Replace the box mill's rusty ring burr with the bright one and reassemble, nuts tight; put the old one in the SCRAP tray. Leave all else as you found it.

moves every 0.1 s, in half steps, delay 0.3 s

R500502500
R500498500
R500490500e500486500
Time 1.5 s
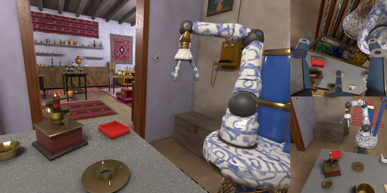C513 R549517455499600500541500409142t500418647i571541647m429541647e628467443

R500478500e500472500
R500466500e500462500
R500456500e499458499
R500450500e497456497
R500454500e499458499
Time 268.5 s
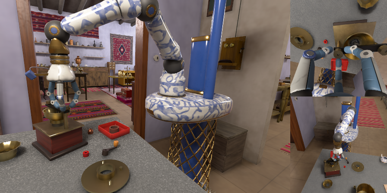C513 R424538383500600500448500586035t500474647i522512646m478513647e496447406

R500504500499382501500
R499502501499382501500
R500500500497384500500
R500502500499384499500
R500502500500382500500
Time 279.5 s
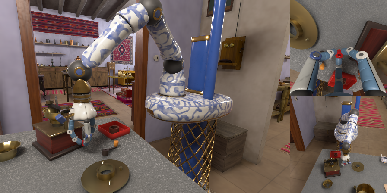C513 R444562375499600500436500577015t500487646i514508646m484509646e502450400

R467382516500476500500
R452388523500476500500
R428416537501476499500
R407442548501476499500
R400470553499476499500
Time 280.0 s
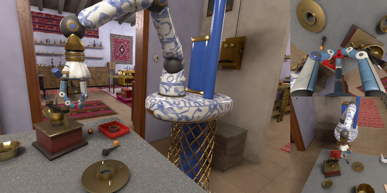C513 R437529379499600500420500561015t500487646i513507646m485509646e505438411

R407492551499478499500
R436510534499486501500
R470522516499494501500
R492520506
R497514503501500501500
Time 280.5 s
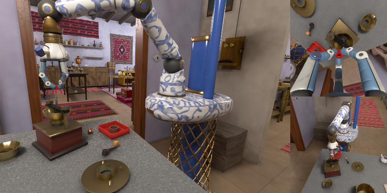C513 R414522391500600500410500544015t500487646i513507646m485509646e489444417

hold
hold
Ri481491489m520488488
hold
hold
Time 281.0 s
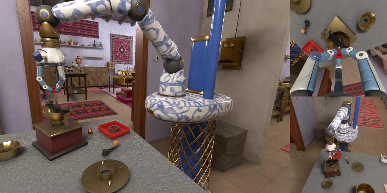C513 R413524392500600500410500543015t500487646i513507646m485509646e488446416

hold
hold
R501508499
R500514497
R500522497
R500524500
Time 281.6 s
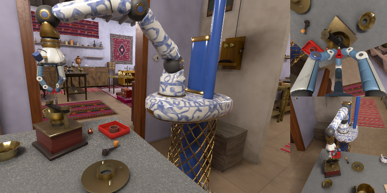C513 R413524392500600500410500543015t500487646i513508646m484509646e488446416

R500516500
hold
hold
R501502501
hold
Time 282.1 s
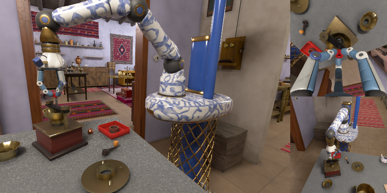C513 R412529391500600500410500543015t500487646i513508646m484509646e487447416

R500504500
R500514500
R500526500
R500532500t499513493i482491489m521489487
R500534500
R500532500
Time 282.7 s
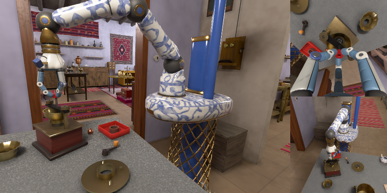C513 R413531392500600500410500543015t500487646i513508646m484509646e487448415

R500526500t499510495i486493492m516492491
R501516501t500503499i495497498m506497498
Rt500499500i501500500m499500500
R500502500t500499500i501501500m499500500
Rt500499499i501501499m499501499
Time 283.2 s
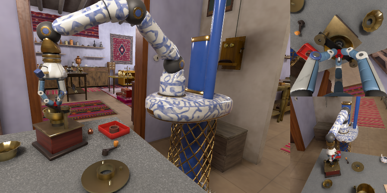C513 R413538391500600500410500543015t500487646i513508646m484509646e486450414

Rt500498499i501501499m499501499
Rt500493500i505503500m496503500
Rt500488501i509505501m491505501
Rm493504501
Rm497502500
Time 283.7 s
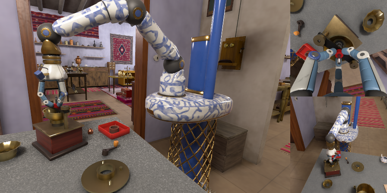C513 R413538392500600500410500543021t500484646i516509646m482510646e486450414

Rt500498500
hold
Rm501500500
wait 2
R500490500
R500474500
R500456500
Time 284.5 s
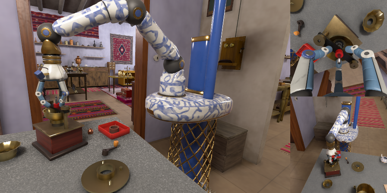C513 R413538392500600500410500543040t500472647i524514647m476514646e486450414

R508446500500498500500
R549454488496492502500
R595476476494488503500
R625504470493482505500e593430511
R630532470492478506500e588440516
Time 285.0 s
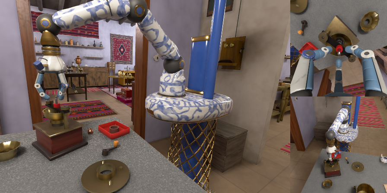C513 R414528391499600500409500542040t500472647i524514647m476514646e491443416

R626556472490478508500
R618574475492478506500
R601596478492478506500
R580614484490478508500
R556626489492478509500
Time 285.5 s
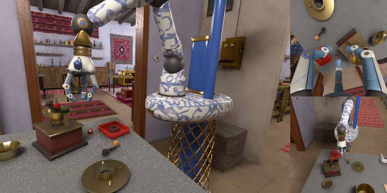C513 R447535383494599491403496525040t500472647i524514647m476514646e512429420

R532626494492480509500
R515602498493484507500
R504568501494490503500
R500538500
R499518499
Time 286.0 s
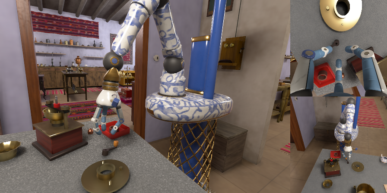C513 R464566379489598482401490505040t500472647i524514647m476514646e502437415

R499508499
hold
hold
hold
hold
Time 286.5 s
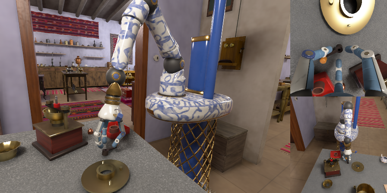C513 R464573379489597480401489502040t500472647i524514647m476514646e496440415

R497514497
R497526494t500503500i498498500m502498500
R495532493t500505500i496497500m504497500
R496530496499498501500t500505500i496497500
R497518497t500505500i495498500m504498500
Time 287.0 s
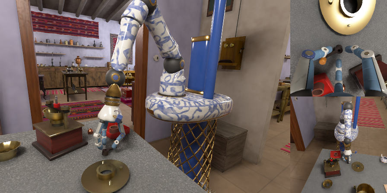C513 R463575378489597480401489502039t500473647i524514647m476514646e494442414

R499506499500500500500t500505500i495498500m504498500
Rt500505500i495498500m504498500
Rt500505500i495497500m504497500
Rt500505500i495497500m504497500
Rt500501499i499499499m501499499
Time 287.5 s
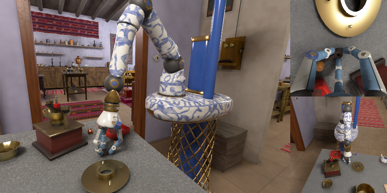C513 R463579377488597480401489501023t500481647i517510647m482510647e492445413

Rt500508496i489493494m511494494
Rt500516491i480488487m520488487
Rt500521488i474485482m526485483
R501494501
R502482504
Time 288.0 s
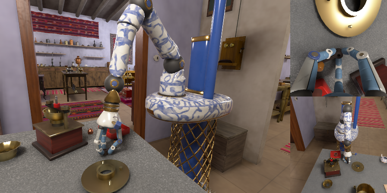C513 R462579377488597480401489501017t500484646i514508646m484509646e492445413

R497446503503500500500i476487484
R492412503506500497500m526486483
R480388504507500495500
R465378509510500495500
R447380514511500494500
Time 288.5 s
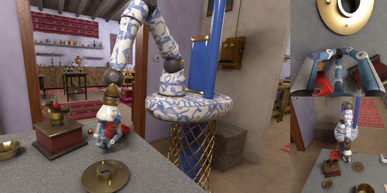C513 R462568378489598481401489501016t500485646i513508646m484509646e501437415

R431386516511502494500
R415402522510502495500
R402414527510500495500
R392426529511500494500
R387436529508502494500
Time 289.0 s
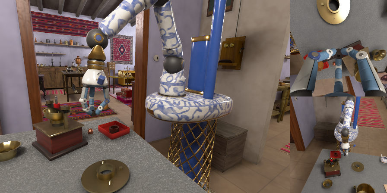C513 R447537382494599490400494502016t500485646i513508646m484509646e509429421

R385450531508502494500
R391466530508500497500
R424496520507500498500
R464522510
R489522503
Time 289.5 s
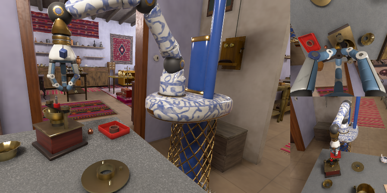C513 R417520390499600498400499502016t500485646i513508646m484509646e492440419

R497514503
hold
hold
Ri476488484
hold
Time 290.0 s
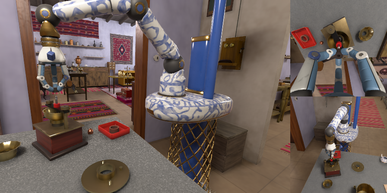C513 R412524392500600500400500502016t500485646i513508646m484509646e487444419

hold
hold
R500502500
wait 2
R501508499504492501500
R501514496509486502500
R501522496507490501500
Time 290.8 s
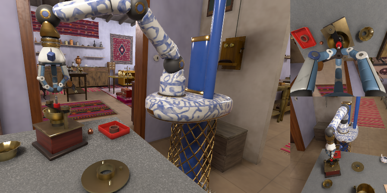C513 R412524392499600500400499502016t500485646i513508646m484509646e487444419

R500526500
R500518503
R501506501
hold
hold
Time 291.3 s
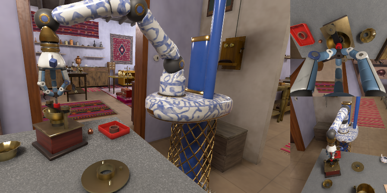C513 R412529392498600504400499496016t500485646i513508646m484509646e487446416

R500514500i476488484m526485482
R500526500
R500530500
R501526501t499514493i482491489m520488488
R501516501t500505498i494497497m507496497
Rt500499500i501500500m500501500
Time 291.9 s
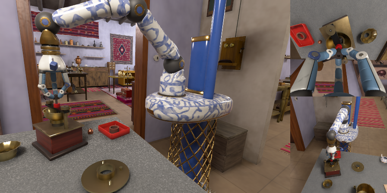C513 R412532392498600504400499496016t500485646i513508646m484509646e486447416

Rt500499500i501500500m500501500
R500502500t500498500i501500500m499501500
Rt500498499i501501499m499500499
Rt500494500i506503500m496502500
Rt500491500i509505500m492505499
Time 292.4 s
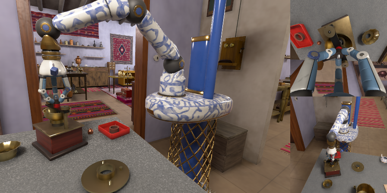C513 R413534392498600504400499496021t500483646i515509646m482510647e486448416

Rt500492501m494504500
Rm498502500
Ri502501501
hold
hold
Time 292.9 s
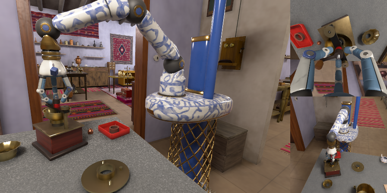C513 R413535392498600504400499496039t500473646i523514646m475514646e486448416

R501472499
R503440500500496500500
R512412514500482500500
R524402533500466500500
R545432566499450499500
R564482591498440496500e559430560
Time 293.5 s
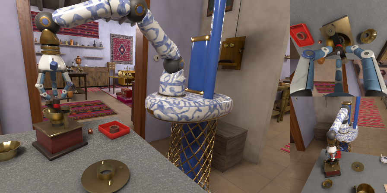C513 R413526392498600504400498493040t500473647i524514647m476514646e489443418

R565536592498434496500
R557580580500432497500
R541610559500434497500
R527626541500434497500
R518634525500434497500
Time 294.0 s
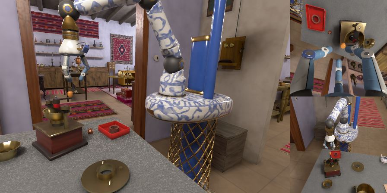C513 R427520411498600502417499444040t500473647i524514647m476514646e500428433

R514634518499434499500
R508632512499434499500
R505622507497440500500
R503594503497458500500
R501562501497476500500
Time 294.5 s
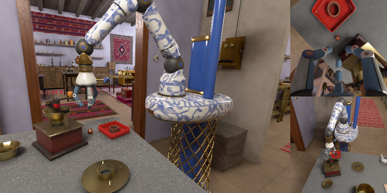C513 R433554420500600501466501406040t500473647i524514647m476514646e487437433

R500534500
R501516499500498500500
R500506500
hold
hold
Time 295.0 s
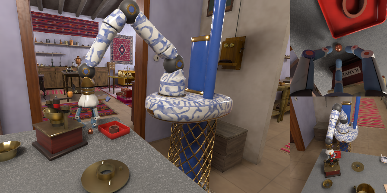C513 R433573421500600500494500400040t500473647i524514647m476514646e478445434

hold
hold
R500516500
R500530500t500503500i497498500m501499501
R500534503t500505500i495497500m503498501
R500530503t500505500i495497500m504498500
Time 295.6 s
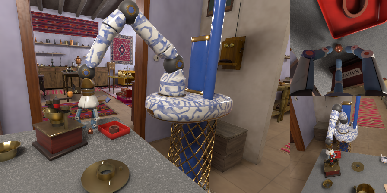C513 R433574421500600500494500400040t500473647i524514647m476514646e477446433

R500520500t500505500i495497500m505497500
Rt500505500i495497500m505497500
Rt500505500i495497500m505497500
Rt500505500i495497500m505497500
Rt500501499i498498499m502499499
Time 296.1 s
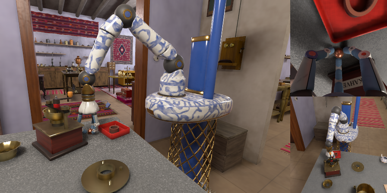C513 R433580421500600500494500400026t500480647i518511647m481511647e474449433

Rt500507496i490494494m509495495
Rt500513493i483490489m516490490
Rt500517492i479488487m521488488
Rm520489488
R500494500i481488488
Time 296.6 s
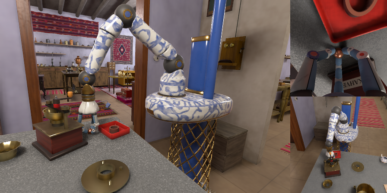C513 R433580421500600500494500400020t500482646i515509646m484509646e474449433

R500480500500496500500
R500444500499476501500
R499408499499452501500
R497382497500428500500e557434536
R496372496500412500500e560436541
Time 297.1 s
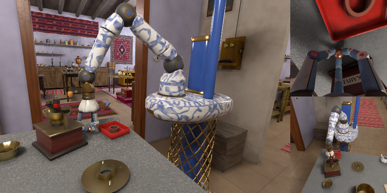C513 R433574421500600500501500400019t500483646i514509646m484509646e477445435

R492368490500404500500e556444543
R488366486499404499500e548456539
R482368478499404499500
R474374466499402499500
R458402442500402500500i482487488
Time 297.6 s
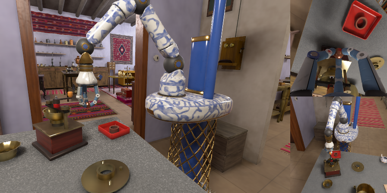C513 R432539419499600500572500431019t500483646i514509646m484509646e492429445

R440436421499404501500
R429484406499406499500
R429520406499410499500
R449538432497436500500
R476538464496466502500
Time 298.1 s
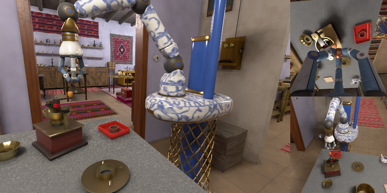C513 R419517402500600501599500514019t500483646i515509646m485509646e485434444

R494526486497486503500
R497516494499496501500
R499508499
Ri482487489m518488489
hold
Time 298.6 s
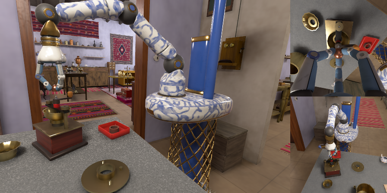C513 R412524392500600500589500545019t500483646i515509646m485509646e476445438

hold
hold
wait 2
R500510500
R499516501
R499520501
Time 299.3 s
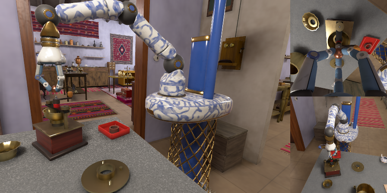C513 R412524392500600500589500545019t500483646i515509646m484509646e476445439

R500520500
R501518501
R500516500
R500512500
hold
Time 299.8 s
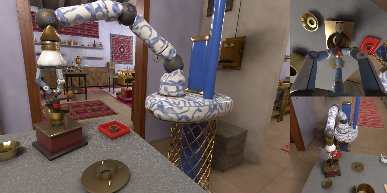C513 R412528392500600500589500545019t500483646i515509646m484509646e475446438

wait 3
R499504501
hold
hold
R499504501503548500500
R499504501503596500500
R499504501501614499500
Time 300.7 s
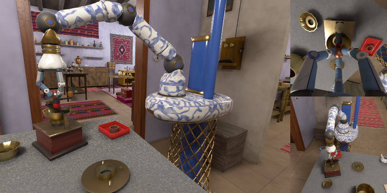C513 R412530392500600500589500545019t500483646i514509646m484509646e475446438

R499504501501616499500
R500504500503616500500t500516492i483487489m518487489
R500504500503616500500
R500504500501616499500
R499504501501614499500
